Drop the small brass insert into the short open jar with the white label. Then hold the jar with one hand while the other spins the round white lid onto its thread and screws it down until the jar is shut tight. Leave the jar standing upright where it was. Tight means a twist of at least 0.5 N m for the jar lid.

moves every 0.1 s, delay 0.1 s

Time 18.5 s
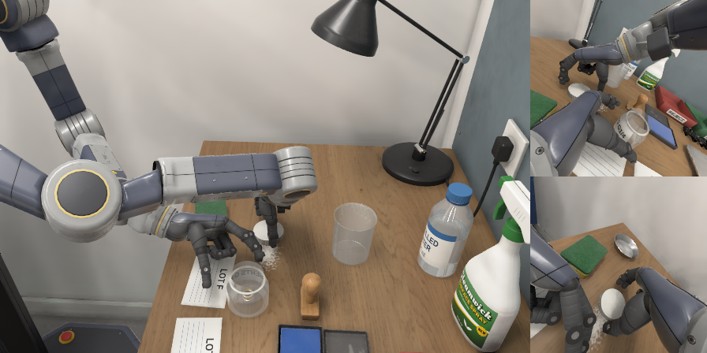C537 R500655419500600500480500598076t515501625i524592626m506592626r490541566l479539560e440593364 L486650386554542427420500441089t515505624i524402626m506401625r490460566l479461559e396634473

R498504500t500504500i500496500m500496500 L508507488t500478502i499511501m500511500r500500497l500500498e520493491
Rt500511500i500489500m500488500 L503504493t500499499i500505499m500507500r500500501l500499500
R498501500500499500500t500511500i500489500 L501501498i500506499m500511500l500500501
Rt500511500i500489500m500488500 Lt500505500i500498500m500504500r500500501l500500501
Rt500504500i500495500m500498500 Lt501478499i499510501m500515498r500500498l500500498
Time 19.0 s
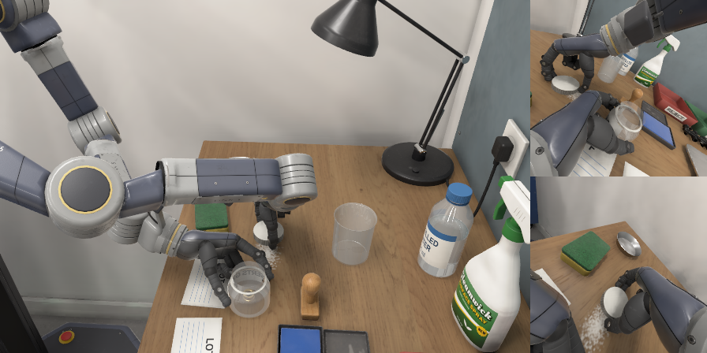C537 R500657419500600500479500598058t515509625i524583626m506583626r490541566l479539560e440593366 L490653380554542427420500441071t515496626i524409626m506411625r490460566l479461559e404631469

Rt500499500i500500499m500499499 Lt502457494i499519499m500520495r500500497
R499499500t501517498i499494499m500492497r500500499l500501499 Lt502457491i499521498m500522494r500500497l501500497
Rt503534493i499485498m499484495r500500497l500500497 Lm500523494r500500497l501499497
Rt504545487i498479496m499479494 Lm500524494r500500497
R498497500m499479494r500500497l501500497 Lr500500497l500500498
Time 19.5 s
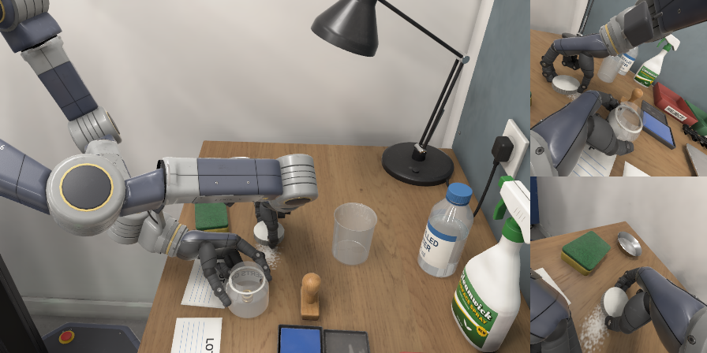C537 R500657419500600500478500598053t515512624i524580625m506581625r490541565l479539559e440593366 L490653380554542427419500441064t515493626i524413626m506415625r490460562l479461556e404631469

R498487499t503544486i498476495m500476493r499500497l501501497 Lr500500497l500500498
R498477498
R497471490500498500500r500500497l500500498e503490484 L499499500500499500500r499499497l500499498
R495468480500495501500i498477495r500501497l500500498
R493468468499492501500t503541488i498478496m499477494l500500498
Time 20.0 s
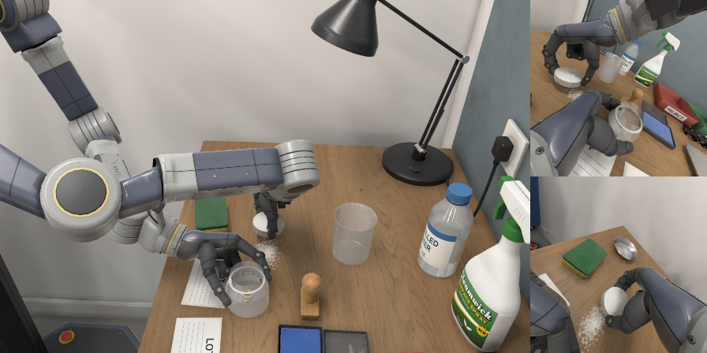C537 R500649417500600500477500597052t515513624i524579625m506581625r490541560l479540554e441591361 L490653380554542427420500440064t515493625i524413626m507415625r490460558l479460553e404631469

R491470458499490501500t502539489i498479496m499478494r500501497l500501498 Lr500499499l500499499
R489475452500489501500t502537490i498480497m500479495
R487482450500489501500t502536491i498481497m500480495r500501498l500501499
R486490452500490500500t502534491i498482497m500481495l500501499 Lt503460492r500499499
R486497458500491499500t502533492r499501499e491498476
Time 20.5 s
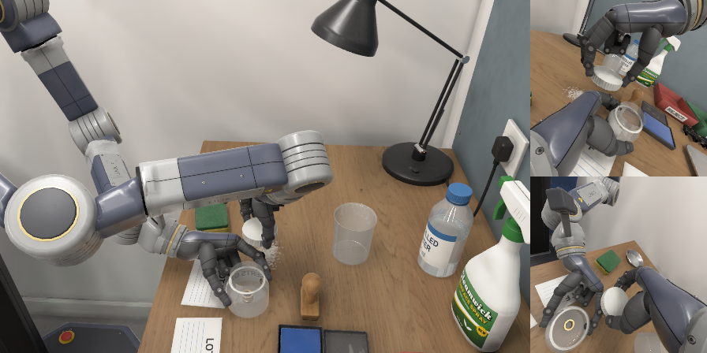C537 R496635394499600499460500592052t515513624i524579625m506581625r490542557l478541552e439587347 L490653379554542427420500440064t515493625i524413626m507415625r490458557l478459551e404631469

R488501468500494500500i498483497
R492500479500496500500t502534492i498482497
R496500490t502536491i498481497m499480495
R498500498
hold
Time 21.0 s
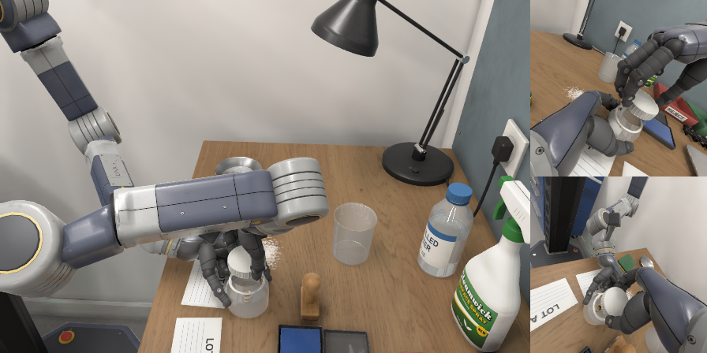C537 R491634378500600500451500587052t515513624i524579625m506581625r490543556l478541551e435587337 L490653379554542428420500440064t516493625i524413626m507415625r490458556l478459551e404631469

Rm500480495
hold
hold
hold
R499499502
hold
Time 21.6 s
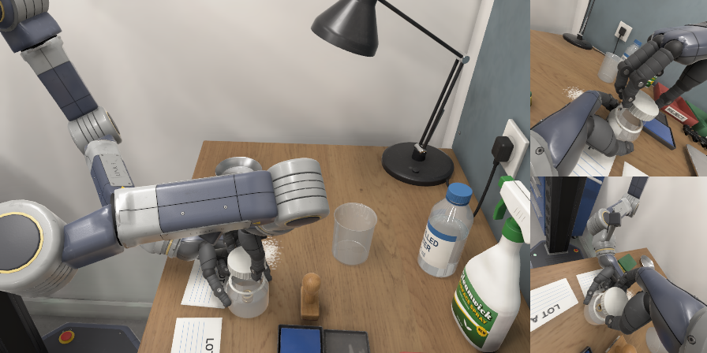C537 R491635378500600500451500587052t515512624i524579626m506581625r490543556l478541551e435587337 L490653379554542428420500440064t516493625i524413626m507415625r490458556l478459551e404631469

hold
Rt502535492i498482497m500481495
hold
R499503500
R498511499
R498516499
R498515500t503536491
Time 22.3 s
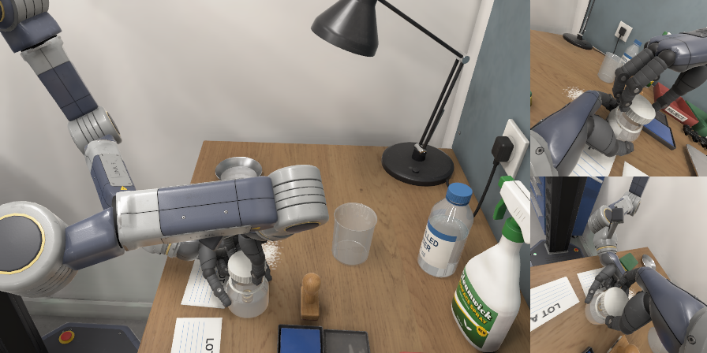C537 R491638378500600500450500587052t515512624i524579626m507580625r490543556l478541551e435588338 L490653379554542428420500440064t516493625i524413626m507415625r490458556l478459551e404631469

R499509501500506500500
R499503501500518500500t503537490i498481496m499480494
R498500501500530499500t503538490m499479494
R498500500500540499500e469523474
R498500500500546500500
